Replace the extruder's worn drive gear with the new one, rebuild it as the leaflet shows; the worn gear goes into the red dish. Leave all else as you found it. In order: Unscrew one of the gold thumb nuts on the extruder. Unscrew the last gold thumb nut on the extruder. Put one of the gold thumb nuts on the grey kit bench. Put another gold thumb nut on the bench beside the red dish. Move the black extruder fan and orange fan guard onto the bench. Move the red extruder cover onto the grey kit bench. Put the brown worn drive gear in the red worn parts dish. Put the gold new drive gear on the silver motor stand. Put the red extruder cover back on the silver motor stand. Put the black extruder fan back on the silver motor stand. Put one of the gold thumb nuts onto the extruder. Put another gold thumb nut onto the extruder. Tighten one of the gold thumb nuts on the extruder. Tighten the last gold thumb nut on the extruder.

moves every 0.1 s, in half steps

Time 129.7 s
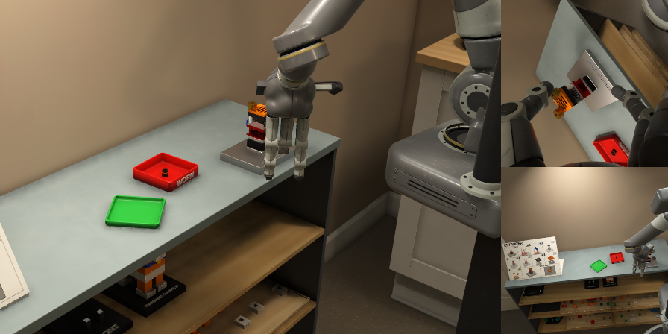C527 R526665622496579561505561421095t500437676i530624657m500555678r470624657e594542609

R474502476t500508500
R465504493t500509500
R467504511t500509500
R480504526t500509500
R493506533t500509500
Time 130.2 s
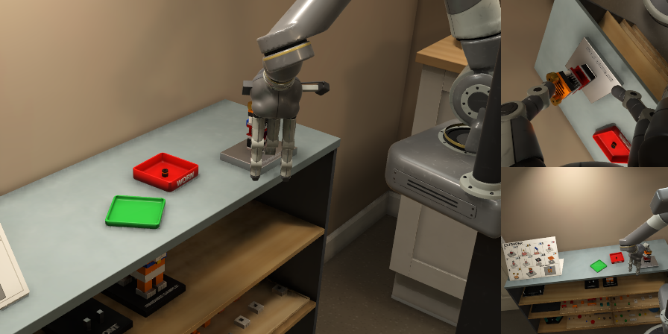C527 R519665621496579561505561421090t500442675i530624657m500555678r470624657e588544611

R513506533
R528506526t500505501
R537506509
R535506491
R522506476t500508501
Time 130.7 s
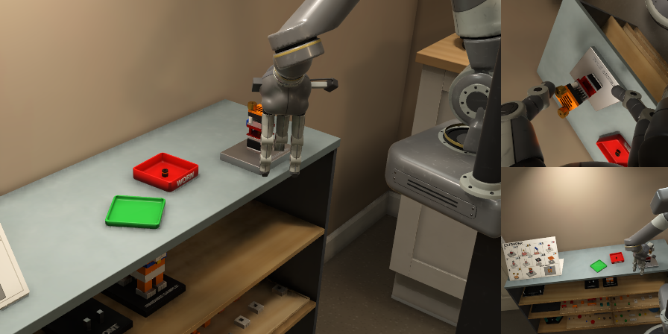C527 R525665625495579561506561421092t500440676i530624657m500555678r470624657e594542610

R507504467
R488504469t500510501
R472504476e467512517
R465506493
R467506513
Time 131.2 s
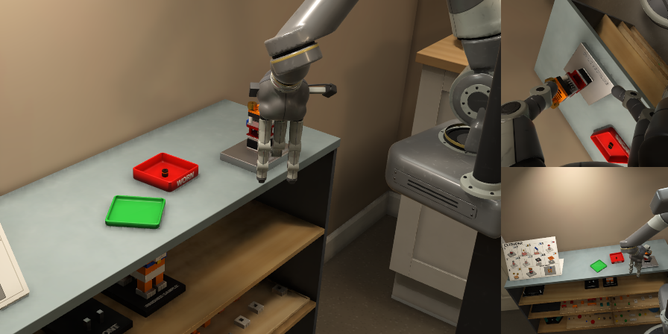C527 R522665618496579561505561421086t500445676i530624657m500555678r470624657e589543611

R478506530t500504500
R493508539
R513508537t500501500
R530510530t500498500
R543510515t500497500
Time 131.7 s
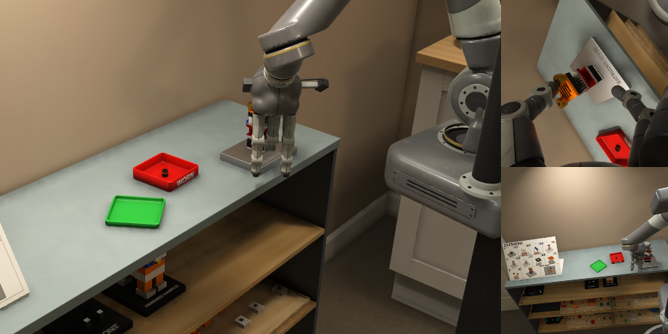C527 R520665625495579562507562422089t500443676i530624657m500555678r470624657e591543612

R540508495
R522506476t500504501
R507504467t500505501
R490504471t500507501
R474504478
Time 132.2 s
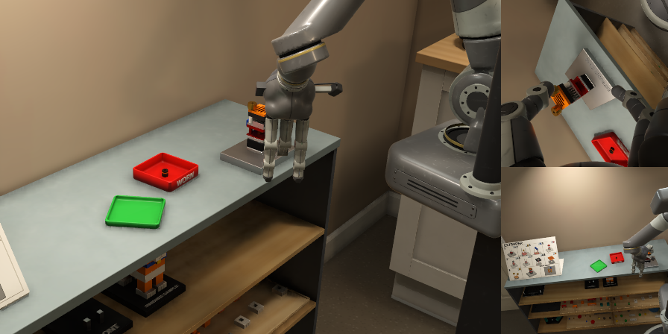C527 R525665620496579561505561421094t500438676i530624657m500555678r470624657e592542610

R465504495t500509500
R467504511t500509500
R480506524t500509500
R493506533t500508500
R513506533
